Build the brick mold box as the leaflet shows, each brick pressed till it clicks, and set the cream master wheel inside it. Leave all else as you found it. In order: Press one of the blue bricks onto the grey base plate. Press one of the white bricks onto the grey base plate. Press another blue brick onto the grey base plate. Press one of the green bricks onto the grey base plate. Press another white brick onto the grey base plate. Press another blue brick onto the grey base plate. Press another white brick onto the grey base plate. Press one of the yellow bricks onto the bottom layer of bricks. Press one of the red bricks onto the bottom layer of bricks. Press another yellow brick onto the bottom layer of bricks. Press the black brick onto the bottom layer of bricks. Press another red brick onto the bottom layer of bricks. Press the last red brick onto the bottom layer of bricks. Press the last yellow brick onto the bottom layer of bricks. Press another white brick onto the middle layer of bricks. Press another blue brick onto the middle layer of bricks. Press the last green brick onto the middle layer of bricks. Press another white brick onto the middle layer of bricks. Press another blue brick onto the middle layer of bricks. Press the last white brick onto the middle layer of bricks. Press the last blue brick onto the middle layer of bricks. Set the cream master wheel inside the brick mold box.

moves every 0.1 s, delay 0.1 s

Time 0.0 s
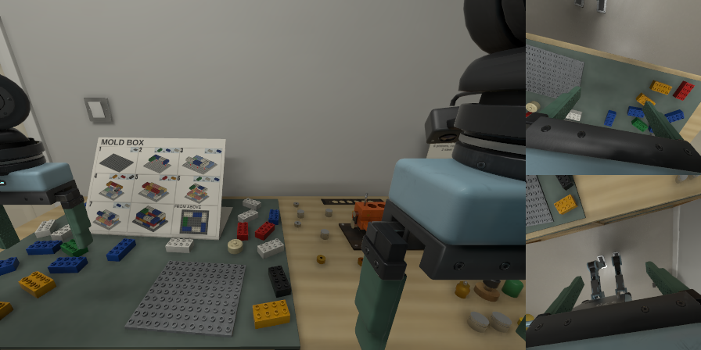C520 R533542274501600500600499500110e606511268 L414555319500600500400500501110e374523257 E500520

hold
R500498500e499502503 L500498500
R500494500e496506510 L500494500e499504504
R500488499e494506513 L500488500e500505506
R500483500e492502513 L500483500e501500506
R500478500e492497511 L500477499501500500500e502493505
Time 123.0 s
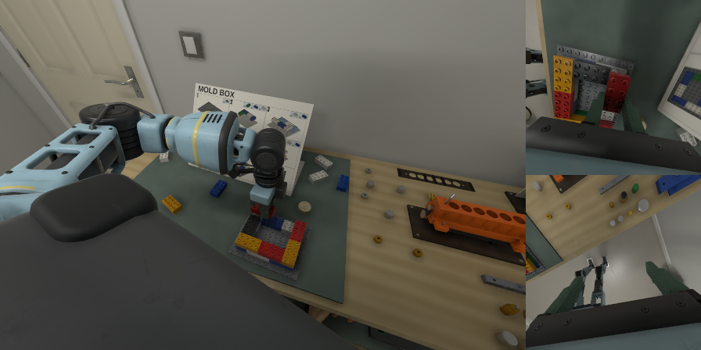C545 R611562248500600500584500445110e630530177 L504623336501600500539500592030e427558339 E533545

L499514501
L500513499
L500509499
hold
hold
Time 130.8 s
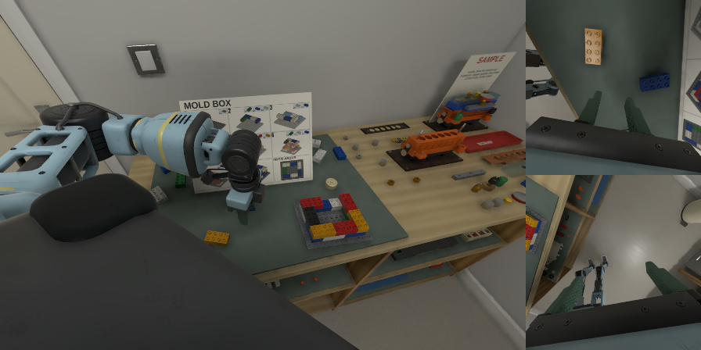C545 R611562248500600500584500445110e630530177 L488621329500600500529500596044e411557334 E533545

L460508482499492500500
L470506487500494500500
L484503493500497500500
hold
hold
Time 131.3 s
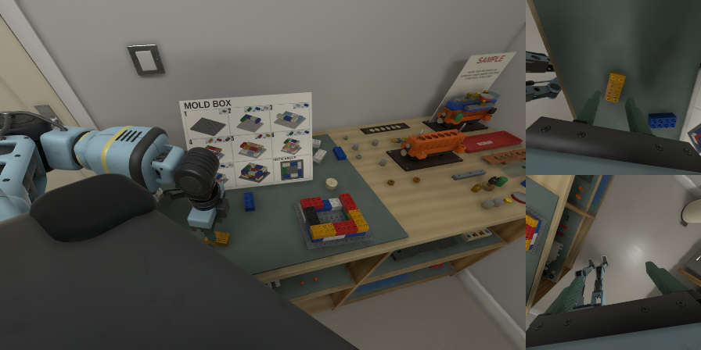C545 R611562248500600500584500445110e630530177 L469624322500600500516500599044e393555324 E533545

hold
L500500500
hold
L499507501
L499519502
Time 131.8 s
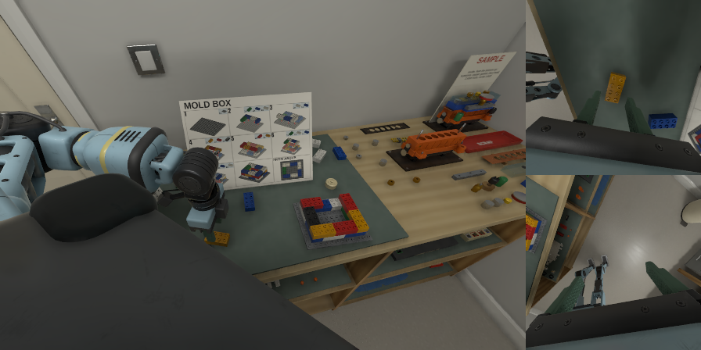C545 R611562248500600500584500445110e630530177 L469624322500600500516500599044e393555324 E533545

L499525502500501500500
L499524501
L500519500
L500513500
L500507500e502499502
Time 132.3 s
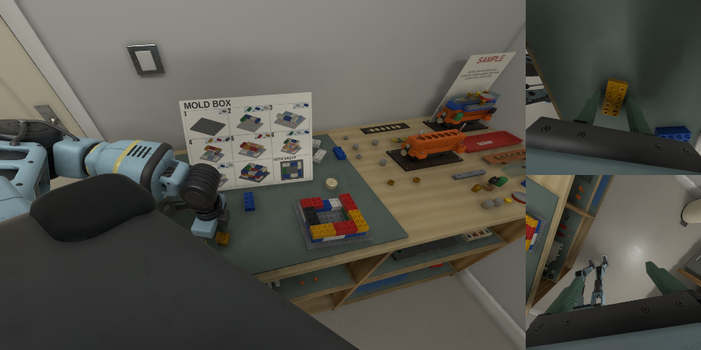C545 R611562248500600500584500445110e630530177 L469636322500600500517500599044e394558324 E533545

hold
L500500501
hold
L500500500500500500460
L500500500500500500460
L500500500500500500460
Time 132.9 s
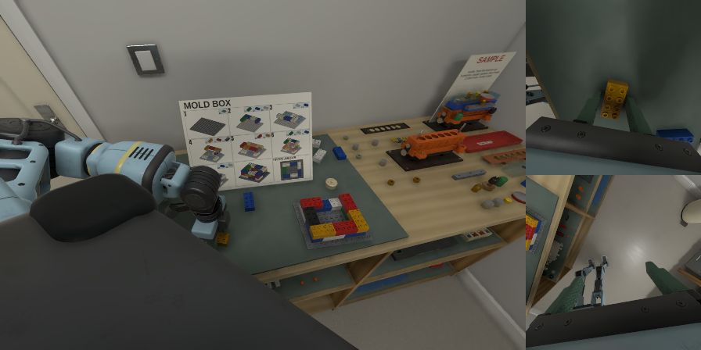C545 R611562248500600500584500445110e630530177 L468637322500600500517500599042e395558325 E533545

L500500500500500500469
hold
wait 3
L500484500
L503469501
L514463505500498500500
